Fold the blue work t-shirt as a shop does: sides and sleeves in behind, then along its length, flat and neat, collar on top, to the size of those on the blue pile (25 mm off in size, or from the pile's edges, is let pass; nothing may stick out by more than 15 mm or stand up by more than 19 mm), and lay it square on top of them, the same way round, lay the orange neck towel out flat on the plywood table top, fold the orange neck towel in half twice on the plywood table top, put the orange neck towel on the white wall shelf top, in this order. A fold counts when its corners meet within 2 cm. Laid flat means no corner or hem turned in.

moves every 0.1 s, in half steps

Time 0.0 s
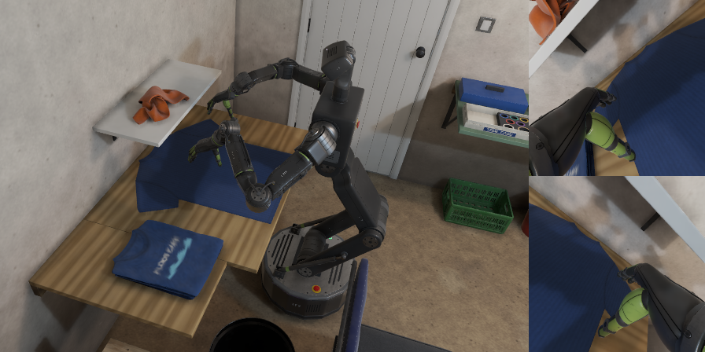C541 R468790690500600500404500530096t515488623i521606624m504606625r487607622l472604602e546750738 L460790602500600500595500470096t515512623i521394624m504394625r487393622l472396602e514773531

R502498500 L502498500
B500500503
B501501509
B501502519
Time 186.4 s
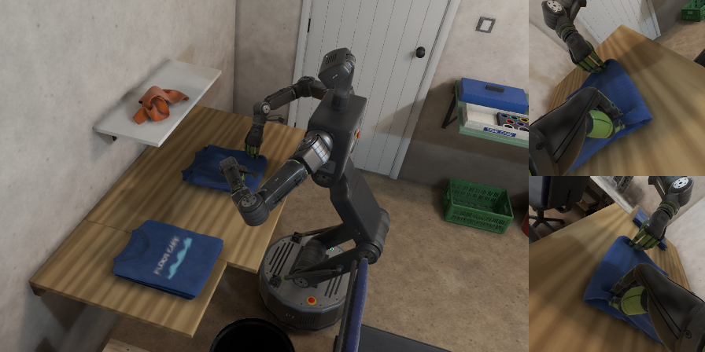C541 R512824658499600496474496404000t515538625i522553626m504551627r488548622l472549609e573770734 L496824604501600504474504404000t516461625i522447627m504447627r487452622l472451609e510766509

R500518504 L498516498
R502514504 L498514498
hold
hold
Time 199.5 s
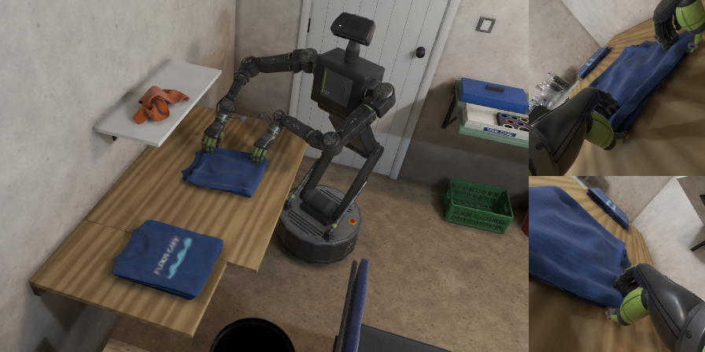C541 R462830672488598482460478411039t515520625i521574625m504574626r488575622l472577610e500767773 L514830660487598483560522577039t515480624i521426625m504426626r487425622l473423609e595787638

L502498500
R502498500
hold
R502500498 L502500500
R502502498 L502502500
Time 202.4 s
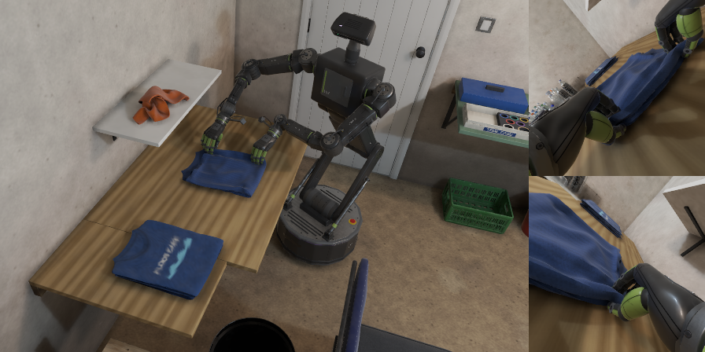C541 R460830669482593468462463415015t514530625i521560626m504560625r488556622l472560609e502772773 L512831657477593471557537573007t515467624i521444626m503446626r487443622l472443609e596788639

R500506498494500503500t501506500i500492499r500495500l500495500 L500506496494500503500t500499500i500508499m501507499r500505500l500505500
Rt501502500i500491499m500494500r500495500l500495500 L501506494i500508498m500507499r500506500l500505500
Ri500491498m500493499r500494500l500495500 Lt500489497i499507497m500504498r500507500l501505500
Ri500490498m500493499l501495500 L502506496t502471489i498515493m501508495
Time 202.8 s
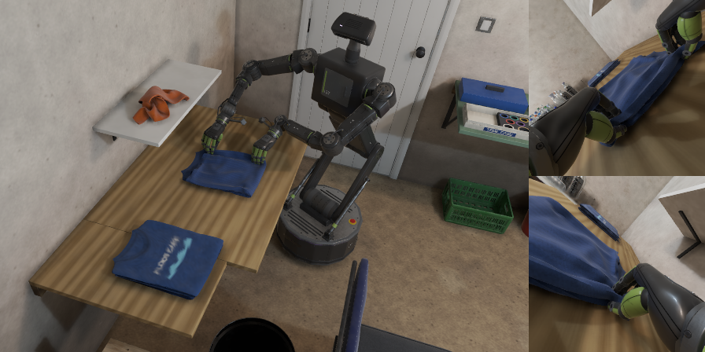C541 R460829668480592465463460416010t514530625i522555627m504556627r488551622l472554609e503773774 L512830657475592469556540572004t516468625i522448626m503449626r487450622l472449609e595788640

R502508500500500500500i499495499m500492499l501495500 Lt505457478i497523489m502511493
R502508500t501503499m500493499r500498499 L502504498t506454474i497526487m501513492l500501500
Rt502515496i499491497m500495497
Rt504533488i498481492m501491494 Li497527486
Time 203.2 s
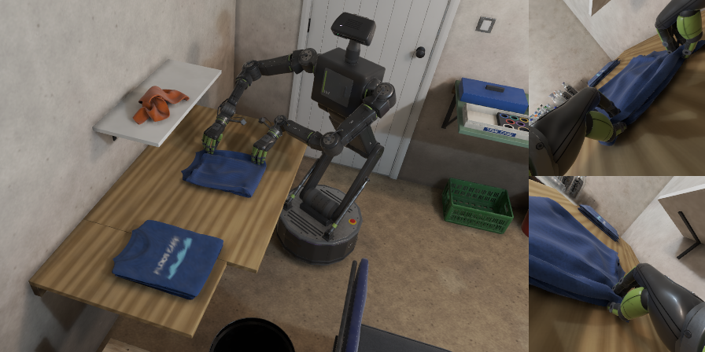C541 R460829668480591465463460416008t514529625i521553626m504552627r487548622l473549609e503773774 L512830657475592468556540572001t517464624i521447626m509449626r487452622l473451609e595788640

Rt507547477i497473487m501488492
Rt507548473i496472485m501486492 Lm497514492
Rt507548473
Lt505455474i497528486m498515492
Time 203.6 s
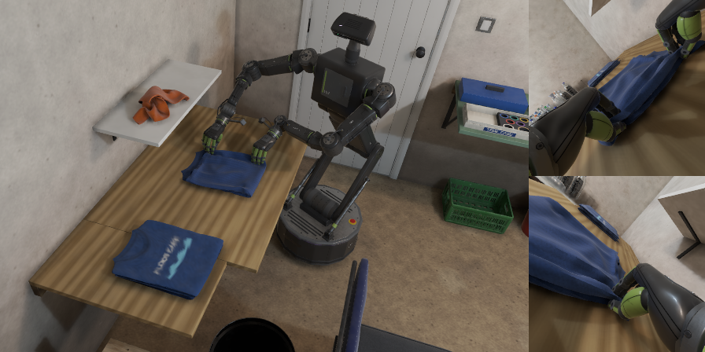C541 R459830668480591465463460416004t514533625i521551626m506552626r487549622l473549609e503773774 L511831657475592468556540572001t517464624i521447626m502449626r487452622l472451609e595788640

Li497529485
L504504498t505455473
Rm498486492 Lm500515492
hold
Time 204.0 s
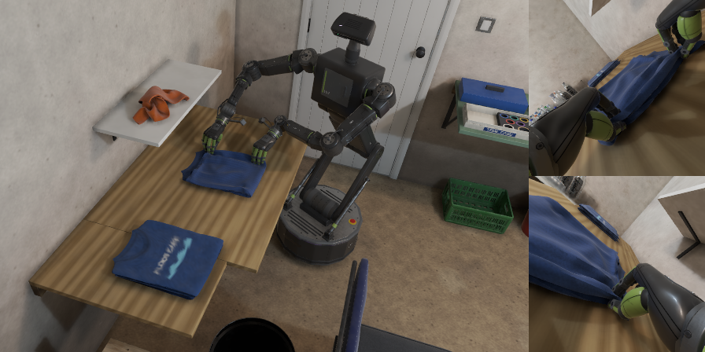C541 R459830668480591465463460416003t514533625i521551626m506552626r487549622l473549609e503773774 L511831657475591468556540572001t517463624i521447627m506449626r487453622l472451609e595788640

Ri496472485m499485492
hold
Rt508548473
R502500500 L502498498
R502492498 L502490496
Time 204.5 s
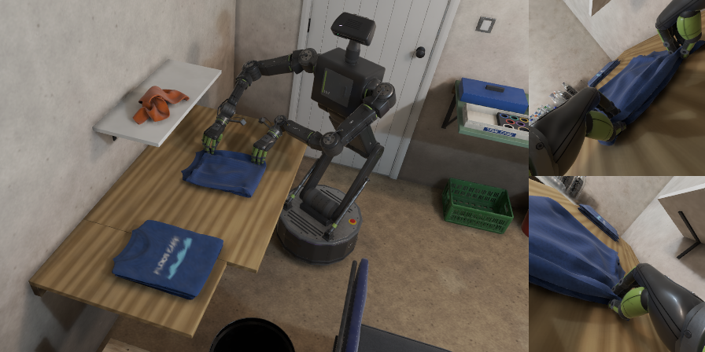C541 R459829668480591465463460416003t514533625i522551626m503552626r487549622l473549609e503773774 L511830657475592468556540572001t517463624i521447627m506449626r487453622l472451609e595788640

R501482494504502498500 L501478492502500498500
R499472490 L501468490
R500466486 L500464486
R500466484 L498464484
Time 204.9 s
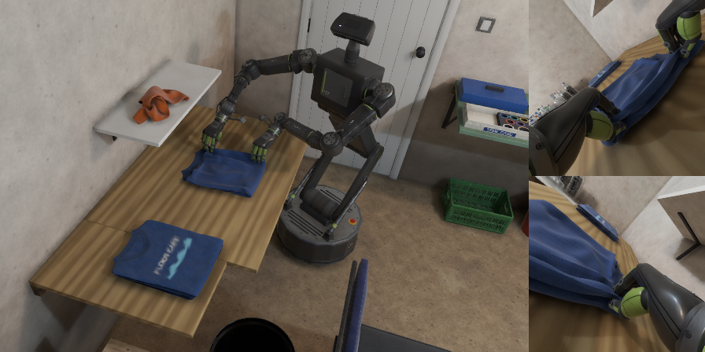C541 R459825666481592467462462416003t514533625i522551626m503552626r487549622l473549609e502771773 L511825654476592469557539573001t517463624i521447627m506449626r487453622l472451609e595786637

R500468482 L498468484
R498468480 L498470482
R498474482 L496474479
R500480486 L498480484e497484488
